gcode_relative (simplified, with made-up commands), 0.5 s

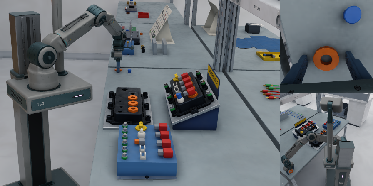R -181 603 13, 0 0 -100, 83 -56 0, 68. Base. Camera 1840 -726 780, -75 56 -36, 59 81 3

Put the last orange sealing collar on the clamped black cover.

G91 G1 X0.4 Y0.0 Z-0.3 A-0.1 B0.0 C0.0 S40.4
